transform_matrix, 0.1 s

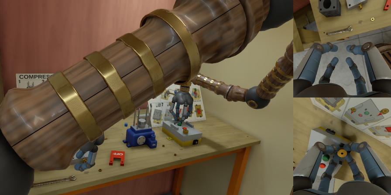R 711 -442 85, 0 0 -100, -52 -85 0, 23, tips 0 -22 178, 22 -3 177, 3 21 177, -21 2 177. L 531 347 164, 40 9 -91, 27 -96 2, 43, tips 0 31 178, 31 0 179, 0 -31 179, -31 0 179. Camera -85 634 601, 69 -66 -29, -66 -74 11
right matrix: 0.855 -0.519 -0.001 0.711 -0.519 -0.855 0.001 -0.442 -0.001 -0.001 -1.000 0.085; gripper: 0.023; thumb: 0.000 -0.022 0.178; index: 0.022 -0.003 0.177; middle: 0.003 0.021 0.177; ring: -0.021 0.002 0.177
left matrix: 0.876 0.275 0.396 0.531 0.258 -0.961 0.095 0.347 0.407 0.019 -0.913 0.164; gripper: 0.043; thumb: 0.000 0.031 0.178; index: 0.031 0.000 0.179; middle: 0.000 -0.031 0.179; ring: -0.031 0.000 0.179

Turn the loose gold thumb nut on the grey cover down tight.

right matrix: 0.870 -0.494 -0.001 0.711 -0.494 -0.870 -0.001 -0.442 0.000 0.002 -1.000 0.086; gripper: 0.008; thumb: 0.000 -0.010 0.171; index: 0.006 0.006 0.168; middle: -0.006 0.005 0.168; ring: -0.006 -0.007 0.169
left matrix: 0.876 0.274 0.396 0.531 0.259 -0.961 0.094 0.346 0.406 0.020 -0.914 0.164; thumb: 0.000 0.031 0.179; index: 0.032 0.000 0.179; middle: 0.000 -0.032 0.179
